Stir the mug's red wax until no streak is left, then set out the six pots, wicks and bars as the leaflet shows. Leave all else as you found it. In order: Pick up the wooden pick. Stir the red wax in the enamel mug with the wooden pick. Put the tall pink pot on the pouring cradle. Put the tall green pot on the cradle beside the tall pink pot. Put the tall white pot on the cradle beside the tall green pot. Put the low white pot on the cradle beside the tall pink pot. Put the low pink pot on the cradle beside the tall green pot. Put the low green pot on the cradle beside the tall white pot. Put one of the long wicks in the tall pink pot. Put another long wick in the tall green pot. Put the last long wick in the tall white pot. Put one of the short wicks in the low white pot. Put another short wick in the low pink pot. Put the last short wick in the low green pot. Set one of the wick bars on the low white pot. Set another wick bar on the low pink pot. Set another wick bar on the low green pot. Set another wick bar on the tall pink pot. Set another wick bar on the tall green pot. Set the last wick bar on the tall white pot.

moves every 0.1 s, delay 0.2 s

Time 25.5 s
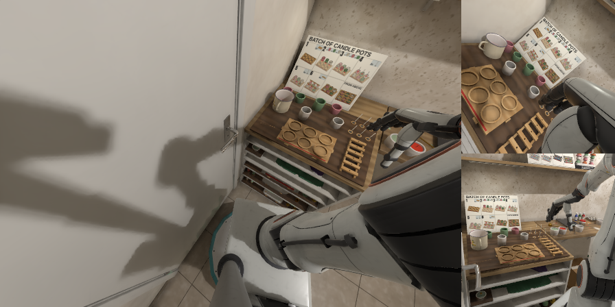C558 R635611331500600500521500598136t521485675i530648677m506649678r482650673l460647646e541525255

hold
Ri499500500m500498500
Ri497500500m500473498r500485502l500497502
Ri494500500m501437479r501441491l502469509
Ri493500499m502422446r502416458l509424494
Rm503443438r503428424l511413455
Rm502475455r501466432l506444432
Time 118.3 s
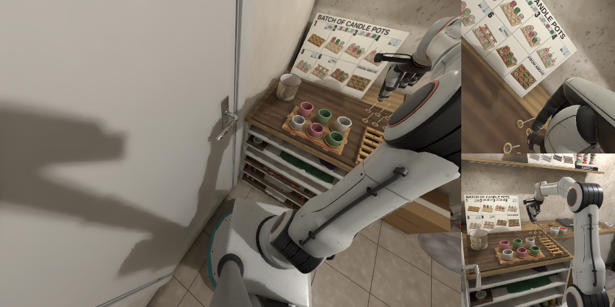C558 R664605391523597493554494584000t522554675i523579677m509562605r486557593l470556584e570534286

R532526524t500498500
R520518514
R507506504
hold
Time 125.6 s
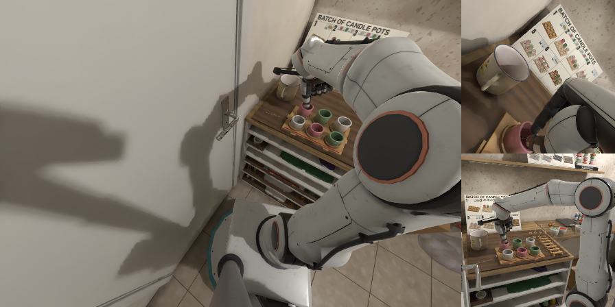C558 R590616393526596493556491582000t521548677i523574679m509562603r486557591l470555582e547526269

Rt500501500m500500502r500500502
Rt501503499i500502499m500500501
Rt500503500r500500501l501500501
R501496499t500503500
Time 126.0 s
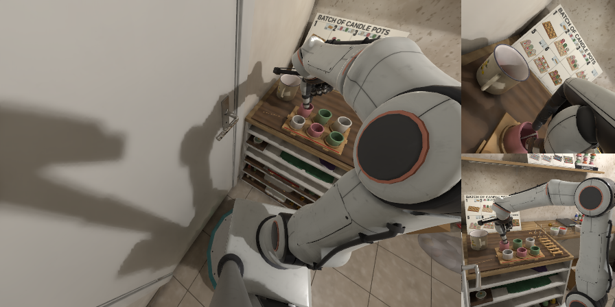C558 R590616393526596493556491582006t521546677i522583679m509562605r486557593l469555584e547526269

R503479499
R508463500t500501500
R524471500
R542490500
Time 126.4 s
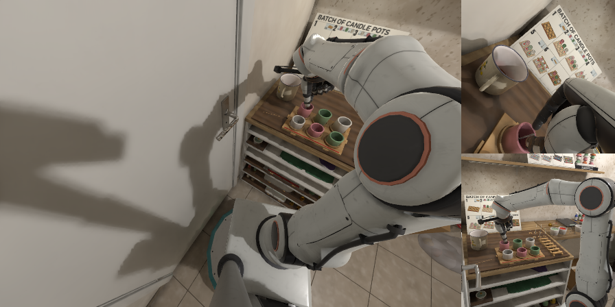C558 R590611393526596493556491582003t521549677i522584678m509562605r486557594l470555585e547526267

R551502500
R551502499
R552501499
R552501499
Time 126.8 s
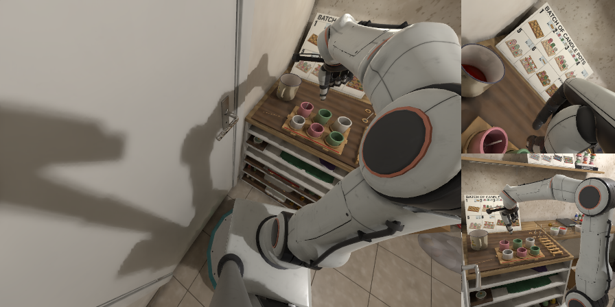C558 R608606393525596492556492582003t521549677i522584678m509562605r486557594l470555585e550527271

R551501500
R552501500
R552502500
R550502499
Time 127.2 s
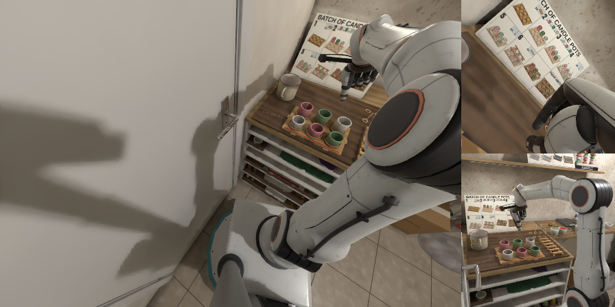C558 R630607393525596492556492582003t521549677i522584678m509562605r486557594l470555585e556529277

R552501499
R551501499
R551501500501501499500
R551501500
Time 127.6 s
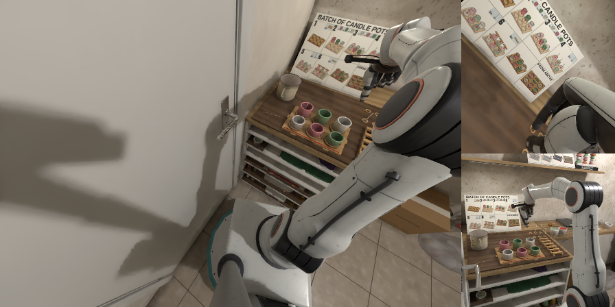C558 R652607394525596492556492582003t521549677i522584678m509562605r486557594l470555585e565532285

R551501499
R550503499
R543511499
R533518499
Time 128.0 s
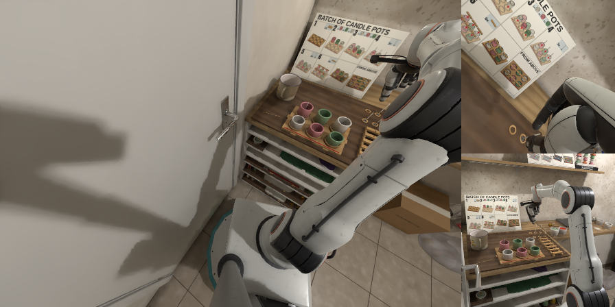C558 R674608394525597492557492582003t521549677i522584678m509562605r486557594l470555585e577540292

R519514499
hold
hold
R498499500
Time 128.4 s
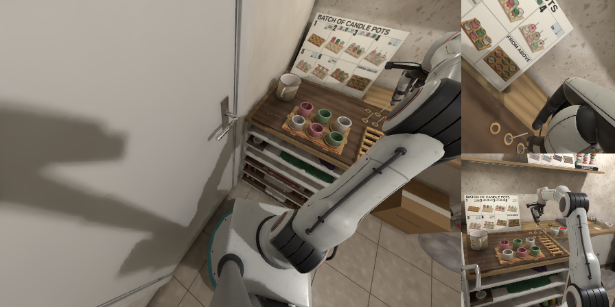C558 R686614394525597492557492582003t521549677i522584678m509562605r486557594l470555585e583544295

hold
hold
R499508501
R500516502
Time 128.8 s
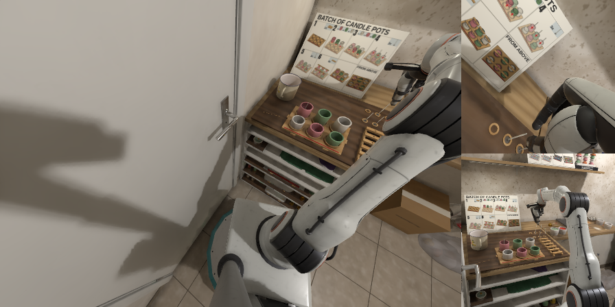C558 R686614394526596493557491582003t521549677i522584678m509562605r486557594l470555585e583544295

R500519501
R499513499
R499505499
hold
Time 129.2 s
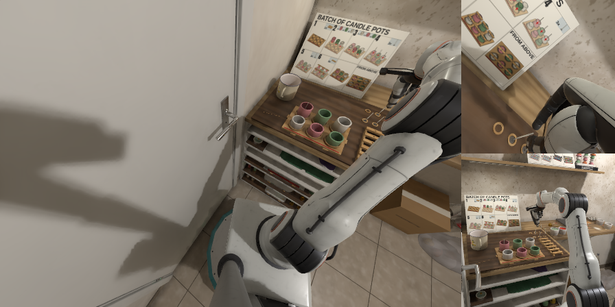C558 R686620395526596492557491582003t521549677i522584678m509562605r486557594l470555585e584545296

hold
hold
Rt500505500i500496501
hold
Rt500505500i501495500
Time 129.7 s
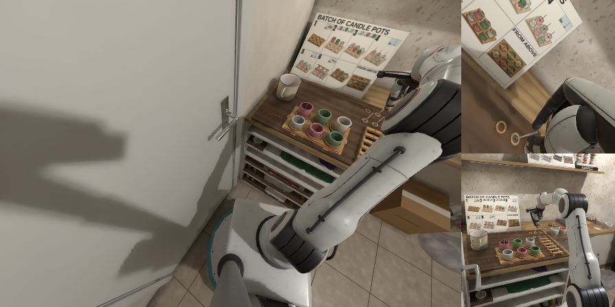C558 R686621395526596493557491582002t521550677i522583678m509562605r486557594l470555585e584545296

Rt500505500i501492500
Rt500505500
Rt500505500
R499498499t500501499i500498499r500500499l500500499
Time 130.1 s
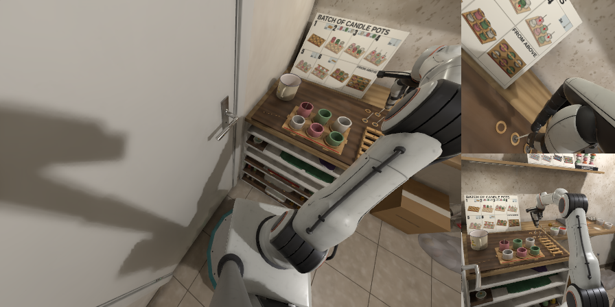C558 R686621395526596493557491582000t521555677i523577679m509562605r486557594l470555585e584545296

R499496499m500500498r500501498
R494487498l500500498
R485472497m500500498r500500498
R473464495
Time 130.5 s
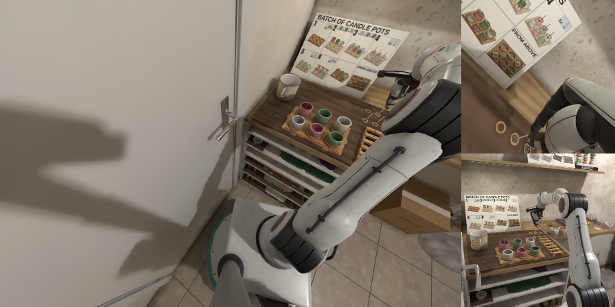C558 R685619394526596493557491582000t521555677i523576679m509562604r486557592l470555584e583544295

R464465493
R458473492
R453483491
R449491491
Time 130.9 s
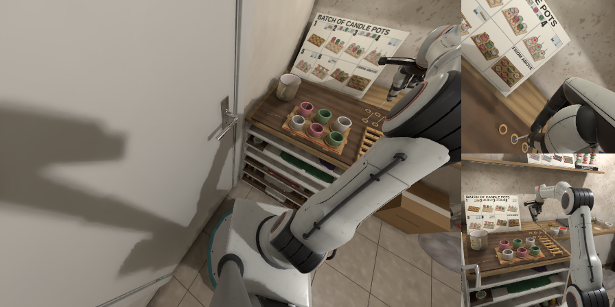C558 R672605392527596493557490582000t521555677i523576678m509562603r486557591l470555583e573536288

R449495491
R449497491
R449498490
R449498490
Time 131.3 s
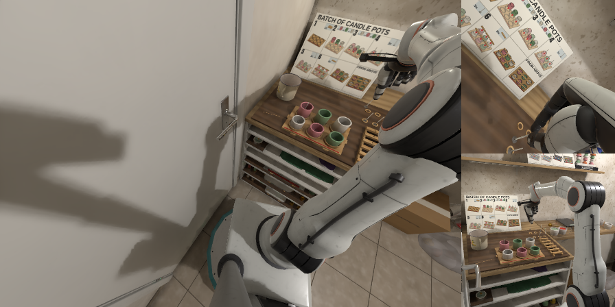C558 R650603388527596494557490582000t521555677i523576678m509562603r486557591l470555583e560529278

R449498491
R449498491499500501500
R449498490
R449497490
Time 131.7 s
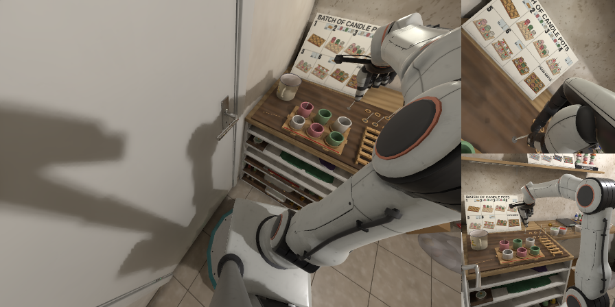C558 R628602385527596494557489582000t521555677i523576678m509562603r486557591l470555583e551526267

R448498491
R461499493
R480500496
hold
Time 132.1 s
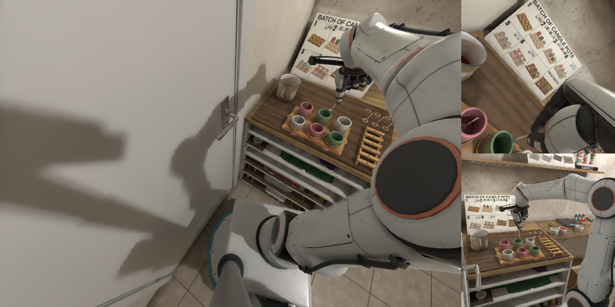C558 R608601381528596494557489582000t521555677i523576678m509562603r486557591l470555583e546525258

hold
hold
hold
R498513499
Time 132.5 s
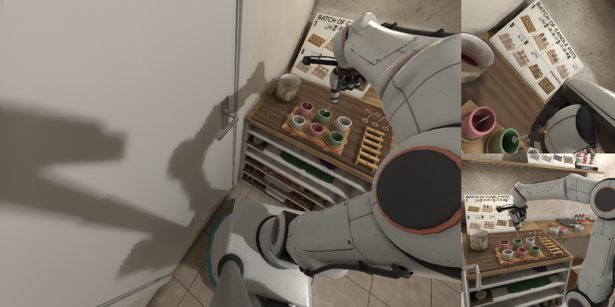C558 R607601381526596493557491582000t521555677i523576678m509562603r486557591l470555583e546525258

R496527498
R496532498
R498526499
R501518499
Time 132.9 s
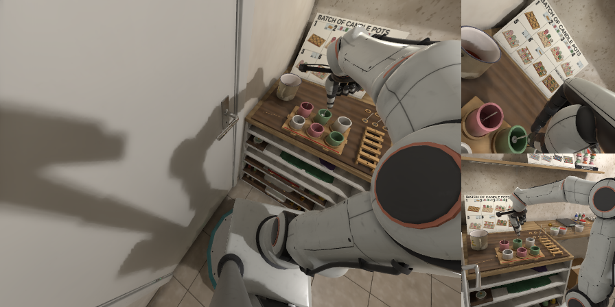C558 R606610381526596493557491582000t521555677i523576678m509562603r486557591l470555583e546525259

R504511499
R504505499
R502502500
hold
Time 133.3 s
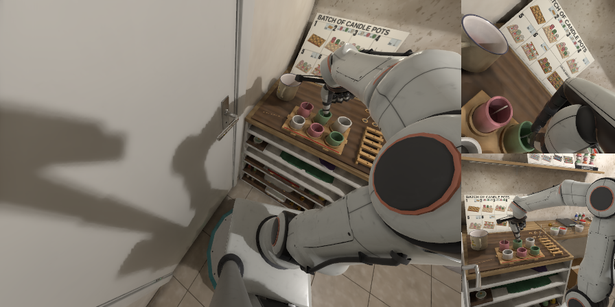C558 R607616381526596493557491582000t521555677i523576678m509562603r486557591l470555583e546525261

R500500499
hold
hold
Ri500499500m500500499
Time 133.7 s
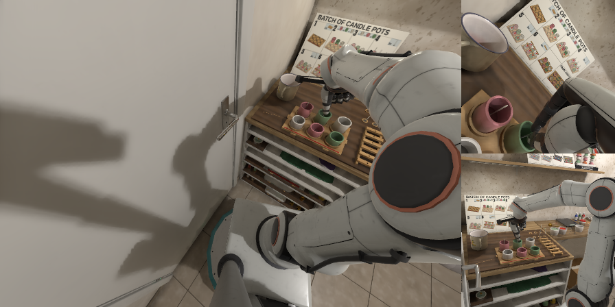C558 R607616381526596493557491582000t521555677i523576678m509562603r486557591l470555583e547525261

Rt500501500m500500499
Rt500499500i500501500m500500501
Rt500498500m500500501
Rt500497500i500502500
Rt500497500i500503500
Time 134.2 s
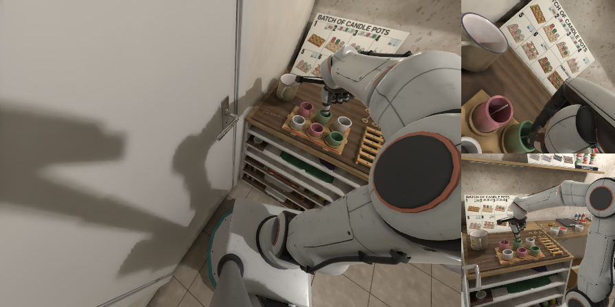C558 R607616381526596493557491582000t521554677i523577679m509562603r486557591l470555583e547525261

Rt500494500i499507500r500500501l500500501
Rt500497500m500500501r500500502
Rm500500502l500500502
hold
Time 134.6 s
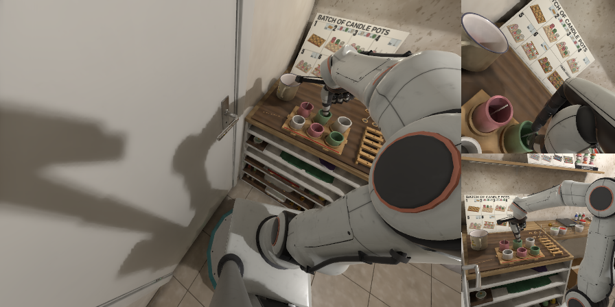C558 R607616381526596493557491582001t521550677i523581678m509562603r486557592l469555583e547525261

R501496500r500500501
R506480500l501500500
R514465500
R529472501
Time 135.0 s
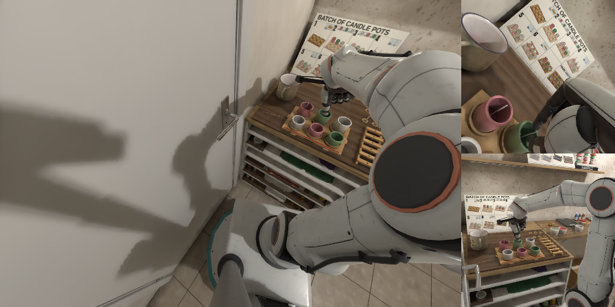C558 R607615381526596493557491582003t521549677i522584679m509562605r486557593l469555585e546525260

R544489503
R551501504
R552502504
R552501503
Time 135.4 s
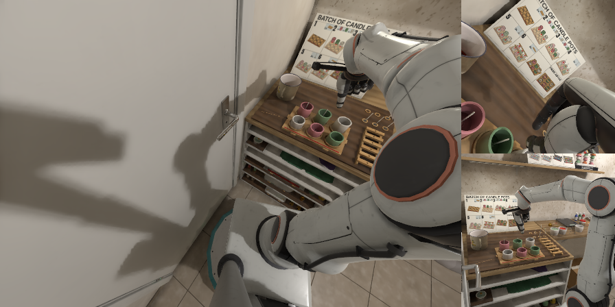C558 R621606382526596492557491582003t521549677i522584679m509562605r486557594l470555584e550526265

R553501503
R552501503
R551502503
R551502503
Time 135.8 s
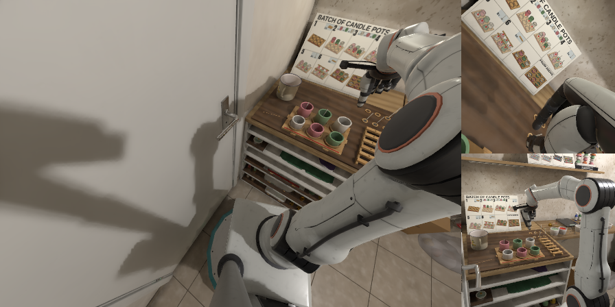C558 R644607384525596492557492582003t521549677i522584679m509562605r486557594l470555584e558528275

R552502503
R553501503
R551501503
R551501503
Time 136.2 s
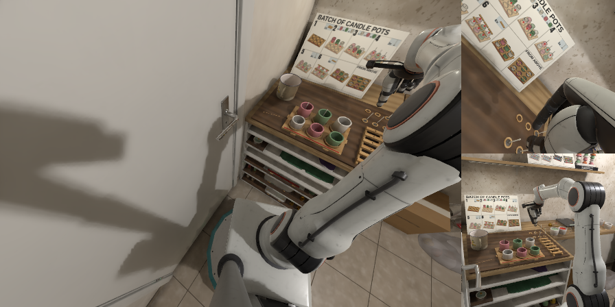C558 R666608385525596492557492582003t521549677i522584679m509562605r486557594l470555584e570534284

R551503503
R544512503
R535518502
R519514501
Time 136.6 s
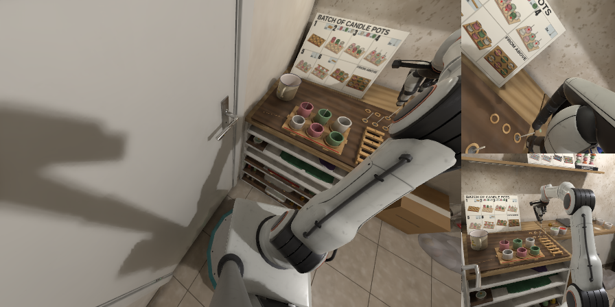C558 R688609387525596492557492582003t521549677i522584679m509562605r486557594l470555584e584543292

hold
hold
hold
hold
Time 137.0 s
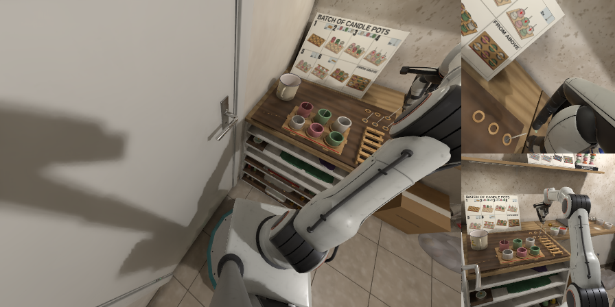C558 R695613387526596493557491582003t521549677i522584679m509562605r486557594l470555584e587546293

hold
hold
R498499500
hold
hold
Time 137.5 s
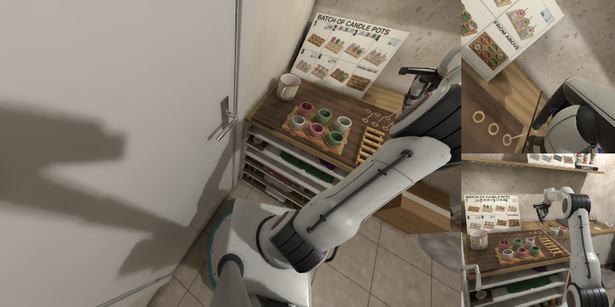C558 R695614388526596493557491582003t521549677i522584679m509562605r486557594l470555584e587545294

hold
R500508500
R500516501
R499518501
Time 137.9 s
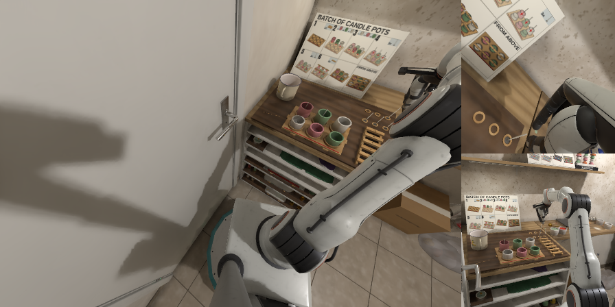C558 R695615388526596493557491582003t521549677i522584679m509562605r486557594l470555584e587546294

R499512500
R499506499
hold
hold
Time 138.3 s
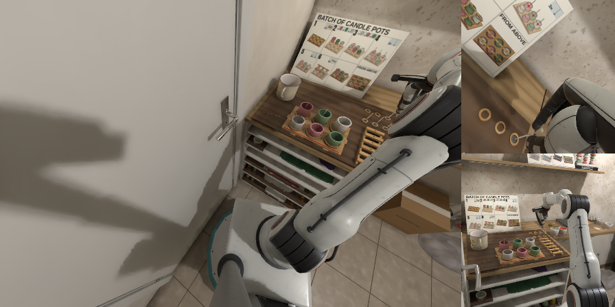C558 R695621388526596493557491582003t521549677i522584679m509562605r486557594l470555584e588547294

hold
hold
hold
R499498499
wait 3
Rt500505500i501494500
hold
Rt500505500i501493500
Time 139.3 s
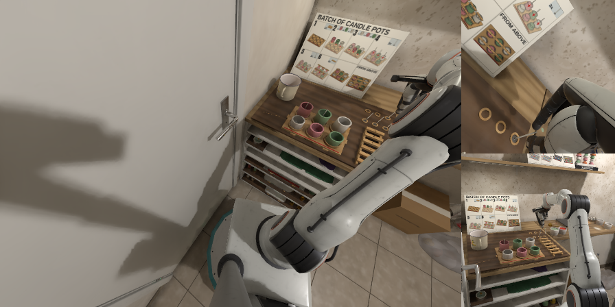C558 R695621388526596493557491582002t521550677i522583679m509562605r486557594l470555584e588546294

Rt500505500i500493500
R499497499t500505500
R499496499t500503500i500497500
R494486498t500501499i500497499m500500499r500500499l500500499
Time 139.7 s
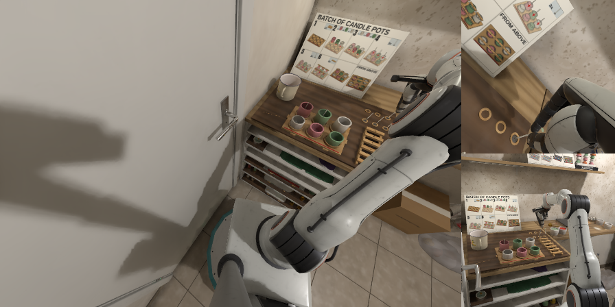C558 R695621388526596493557491582000t521555677i523576679m509562605r486557594l470555584e588546294

R484471495m500500498r500500498
R473461492l500501498
R464464489i500498499m500499498
R456474487
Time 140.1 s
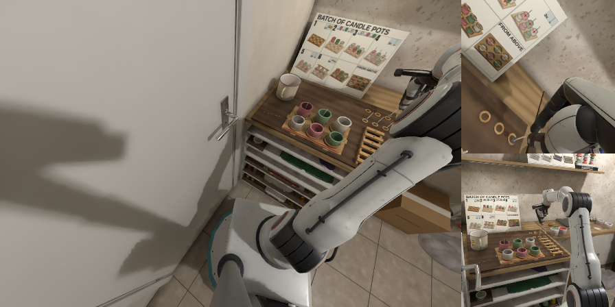C558 R689610387527596493556490582000t521554677i523575679m509562604r486557592l470556583e582541291

R450485486
R447493485
R447497485
R447497485
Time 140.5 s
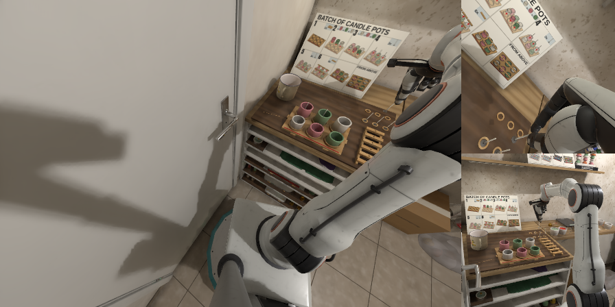C558 R669603381527596494556489582000t521554677i523575678m509561602r486557592l470556582e567531280

R446497484
R447497485
R447497485
R447498485
